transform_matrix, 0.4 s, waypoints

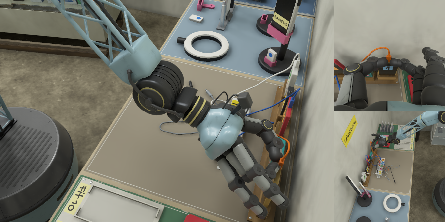R 1099 -172 163, 91 -6 -41, -6 -100 2, 4, tips 0 -16 160, 30 95 177, 0 12 162, -30 95 176. Camera 1022 -598 721, -23 64 -73, 94 33 -1
matrix: 0.405 -0.063 0.912 1.099 -0.009 -0.998 -0.065 -0.172 0.914 0.018 -0.405 0.163; gripper: 0.004; thumb: 0.000 -0.016 0.160; index: 0.030 0.095 0.177; middle: 0.000 0.012 0.162; ring: -0.030 0.095 0.176

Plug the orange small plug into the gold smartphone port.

matrix: 0.411 -0.063 0.910 1.098 -0.010 -0.998 -0.065 -0.173 0.912 0.018 -0.410 0.155; gripper: 0.000; thumb: 0.000 0.008 0.142; index: 0.030 0.094 0.177; middle: 0.000 -0.023 0.134; ring: -0.030 0.094 0.176
